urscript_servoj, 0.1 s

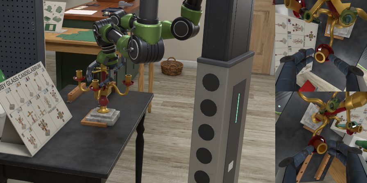R joints -4 7 90 -9 -106 -57, 521 -152 968, 20 41 -89, 48 75 46, 37, tips 0 -27 145, 12 26 147, -12 26 147. L joints -27 -4 103 13 -105 56, 431 67 968, 41 16 -90, -80 -41 -44, 37, tips 0 27 145, 12 -26 147, -12 -27 147. Torso joints 822. Base. Camera -648 1371 1491, 52 -79 -32, -83 -56 3
servoj([-0.0696, 0.1261, 1.5622, -0.1628, -1.8497, -0.9980]) # right
rq_move(181) # right
set_thumb([0.000, -0.027, 0.145]) # right
set_index([0.012, 0.026, 0.147]) # right
set_middle([-0.012, 0.026, 0.147]) # right
servoj([-0.4731, -0.0766, 1.7939, 0.2256, -1.8280, 0.9708]) # left
rq_move(181) # left
set_thumb([0.000, 0.027, 0.145]) # left
set_index([0.012, -0.026, 0.147]) # left
set_middle([-0.012, -0.027, 0.147]) # left
set_torso([0.822])
set_base([0.000, 0.000, 0.0000])

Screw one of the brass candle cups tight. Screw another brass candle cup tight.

servoj([-0.0563, 0.1817, 1.4899, -0.2091, -1.6810, -1.6275]) # right
set_thumb([0.000, -0.028, 0.145]) # right
set_middle([-0.012, 0.026, 0.146]) # right
servoj([-0.4857, -0.0249, 1.7439, 0.2833, -1.6760, 1.5984]) # left
set_index([0.012, -0.026, 0.146]) # left
set_base([0.000, 0.000, 0.0001])
